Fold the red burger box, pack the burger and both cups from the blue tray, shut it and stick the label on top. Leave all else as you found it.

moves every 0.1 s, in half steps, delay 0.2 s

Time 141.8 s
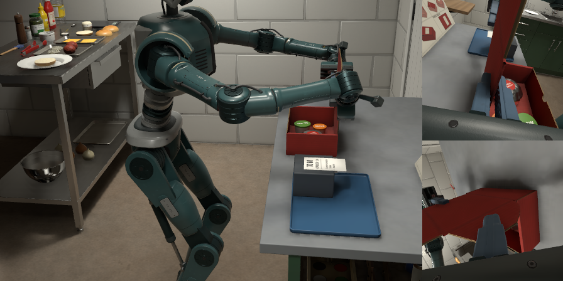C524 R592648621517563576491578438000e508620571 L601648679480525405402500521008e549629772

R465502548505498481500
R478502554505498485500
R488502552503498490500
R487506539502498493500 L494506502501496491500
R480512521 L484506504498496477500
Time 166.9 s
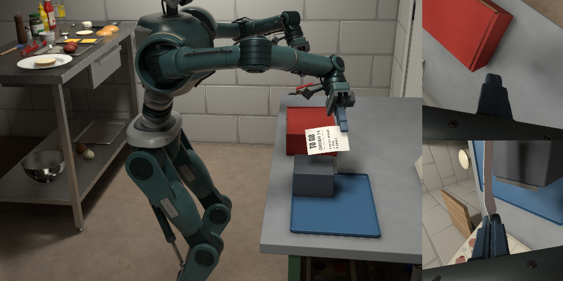C524 R586650588503562421498579562000e525593591 L579649717516585450489551585000e528624803

hold
hold
R497498527507470506500
R495496553513438512500
R491494566518424514500
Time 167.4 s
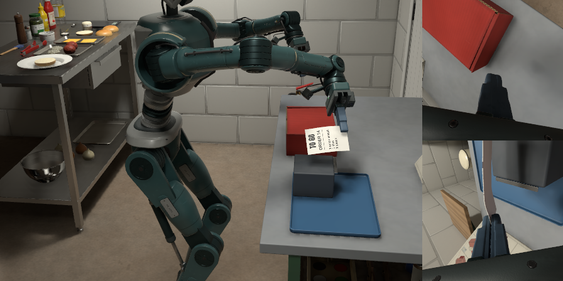C524 R586650588504562422496579562000e525593591 L579649717516585450489551585000e528624803

R491494566518424514500
R493496565518424514500
R493496565517424515500e456486459
R493494565517424517500e458490463
R493494565518426514500e460500464
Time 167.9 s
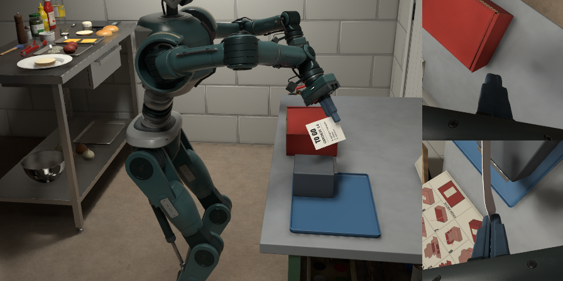C524 R584649605541576449445565553000e515588580 L579649717516585450489552585000e528624803

R490496564519426510500e460510462
R487498561517426504500e457516461
R483502560517426493500e451526457
R478504560519428482500e447534456
R475504557520428475500
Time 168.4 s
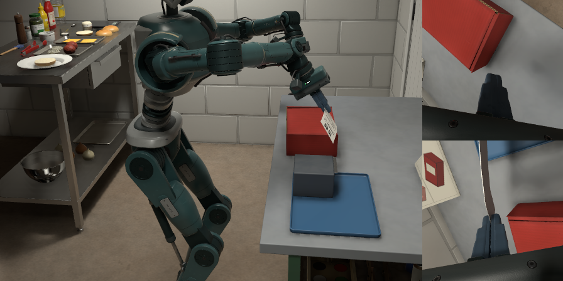C524 R581648622554584494417554512000e505588570 L579649717516585450489551585000e528624803

R474504555520430473500 L500500496501496502510
R475506551520434475500 L507502478501480513507
R478506547519440478500 L511504457499462526500
R480506542517444478500 L514506447500454532505
R481506540515448479500e491546493 L514504447499456530500
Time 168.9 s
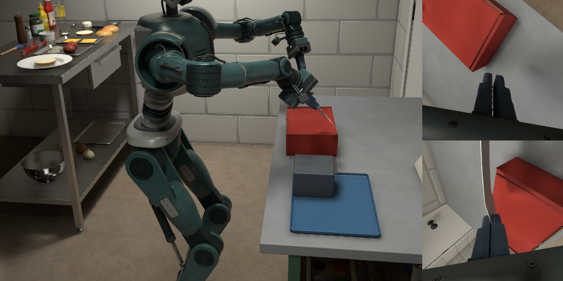C524 R574649637558568545435572475000e491598560 L579649714516586452478550584004e530624801

R481504540515448477500 L513504450498456529503
R478506543515446477500e501588502 L512504448499454530500
R477504545517442476500e511596511 L513506446500452532500
R475506546518442476500 L516506442499450535504
R477510545518442476500 L517506438497444537500
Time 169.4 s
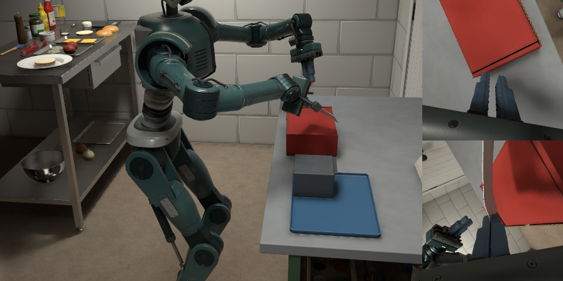C524 R569650648539549578466586462000e489612559 L583651700509590457433537565010e542626787

R481522540515450479500 L517504433498440539504
R487540522510472487500 L516504431499440541500
R490552508502490495500e499546515 L512510425499448535500
R492552501e489546511 L497522409500472517500
R494546500e489540511 L487536404500490504500
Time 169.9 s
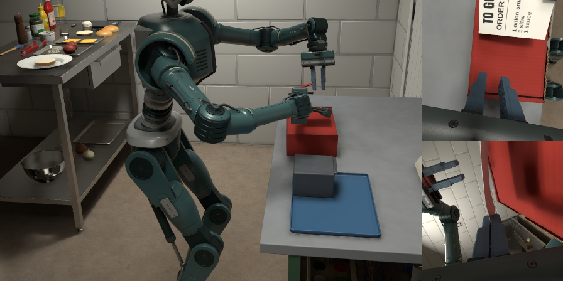C524 R564656657512534593495594466000e495630565 L587652683498591458402507521018e551626768

R496542500 L485546422
R498532501 L489552450
R498518501 L495556476
L498548494
R500500500 L499538503
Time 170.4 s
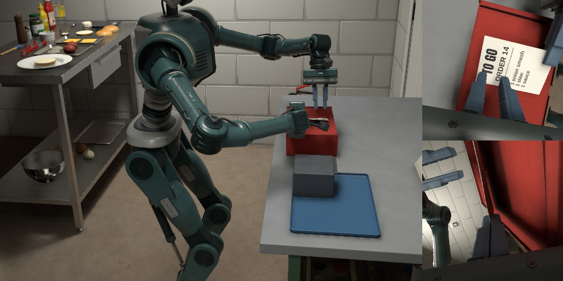C524 R563667657512534593496594466000e493639567 L585663663497591458401502513018e554630752

L501524502
hold
L500504500
hold
hold
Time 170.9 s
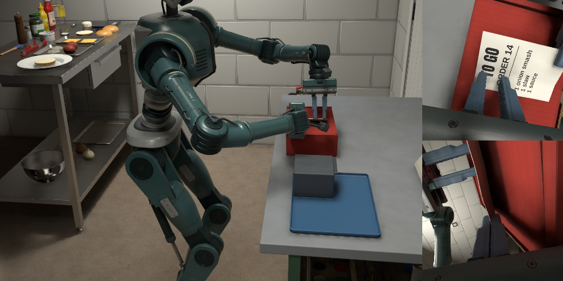C524 R563667658512535593496594466000e493639567 L584670663497590458401503513018e552634752

R502500499500500500515 L501508502
R503498497 L501512502
R500494483
R498490467
R495486459
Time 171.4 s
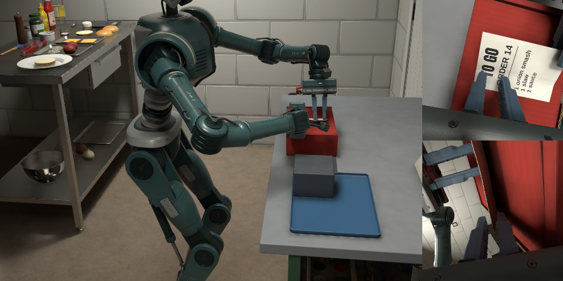C524 R563667657512535593496594466015e493639567 L584670663497590457401503513018e552634753

R495482455499502498518 L500510500
R496472435488510492500 L496496500
R496462413477518485528 L489482498
R494454402474522482500 L467468491
R493454400473524480528 L445466485
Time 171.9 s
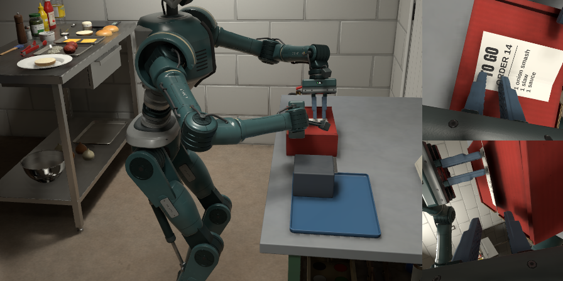C524 R562661643518539590498592461037e486634562 L584670663497591458401502513018e552634753

R495456399471524481500 L435488482
R496458407474522482500 L438510483
R497474443483514489500 L455524490
R498490479 L476526494
L490528497
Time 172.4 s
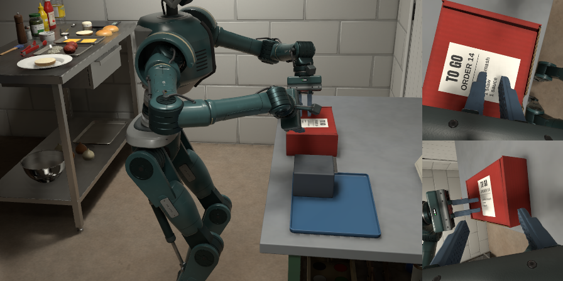C524 R561650617543554572501580440070e467618554 L570667659497591458401503513018e552634753

L497526499
L498516501
L500508500
L502490506
L506468515503502501517
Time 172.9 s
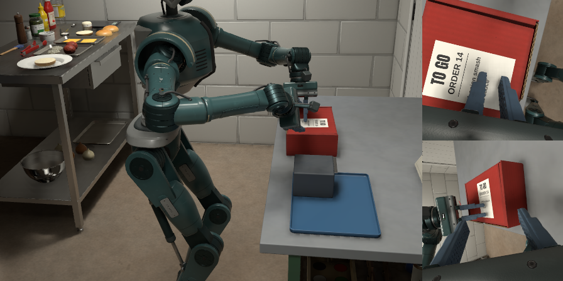C524 R560649617544555572501579439070e465617554 L568671659497590457401503513018e551637754

L519444542
L529436570500500500533
L537434591
L539434596500500500533
L539432596
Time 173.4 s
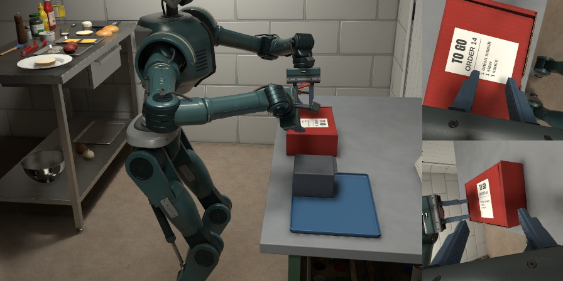C524 R561649617544555572501579439070e465617554 L572659670497591458401503513042e552632760

L537438589
L522460558
L509488522
hold
hold
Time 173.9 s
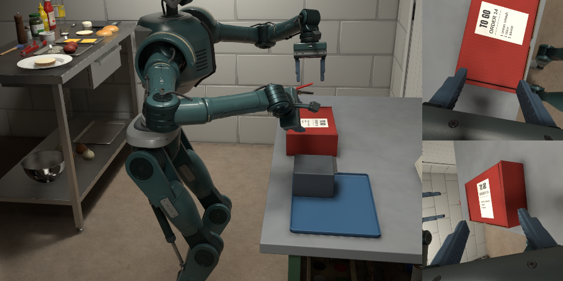C524 R561649617544555572501579439070e465617554 L580645690497591458401503513070e549624774

hold
hold
hold
hold
hold
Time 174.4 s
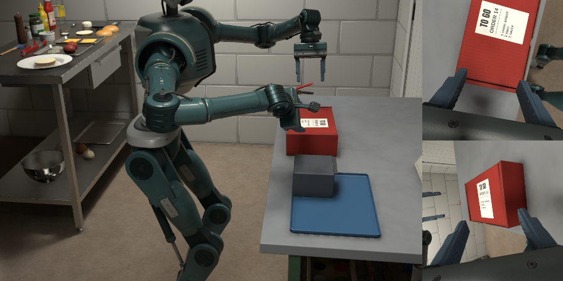C524 R561650617544555572501579439070e465617554 L581646690497591458401503513070e549624774

hold
hold
hold
hold
hold
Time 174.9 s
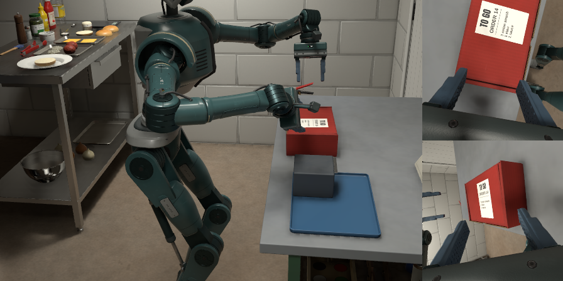C524 R561649617544555572501579439070e465617554 L581646690497591458401503513070e549624774

done
